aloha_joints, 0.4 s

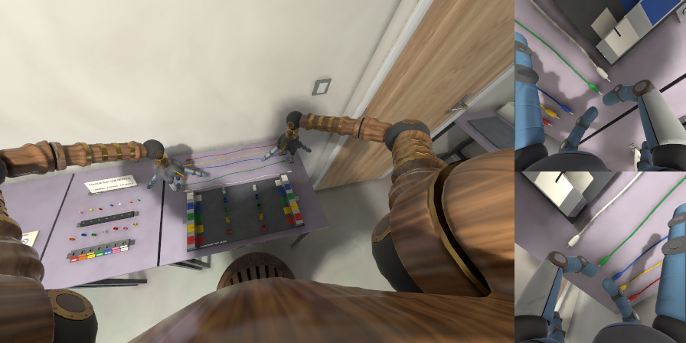R joints 51 72 -110 87 71 -69 41, 688 -317 905, 0 0 -100, 100 2 0, 19, tips 0 -20 163, 145 0 159, 0 19 162, -144 0 159. L joints 46 87 -129 95 -98 52 -125, 643 307 904, 0 0 -100, -100 -4 0, 19, tips 0 20 163, 145 0 159, 0 -19 162, -146 0 157. Torso joints 524. Base. Camera 105 -15 1754, 52 -11 -85, -21 -98 0
[0.802, 1.510, -2.247, 1.654, -1.717, 0.906, -2.174, 0.10, 0.000, 0.020, 0.163, 0.145, 0.000, 0.159, 0.000, -0.019, 0.162, -0.146, 0.000, 0.157, 0.896, 1.251, -1.928, 1.515, 1.247, -1.212, 0.713, 0.10, 0.000, -0.020, 0.163, 0.145, 0.000, 0.159, 0.000, 0.019, 0.162, -0.144, 0.000, 0.159, 0.524, 0.000, 0.000, 0.000]

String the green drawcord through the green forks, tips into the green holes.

[0.777, 1.488, -2.253, 1.630, -1.728, 0.898, -2.190, 0.10, 0.000, 0.020, 0.163, 0.147, 0.000, 0.157, 0.000, -0.020, 0.162, -0.146, 0.000, 0.157, 0.874, 1.234, -1.934, 1.487, 1.240, -1.199, 0.666, 0.10, 0.000, -0.020, 0.163, 0.146, 0.000, 0.158, 0.000, 0.019, 0.163, -0.147, 0.000, 0.157, 0.524, 0.000, 0.000, 0.000]
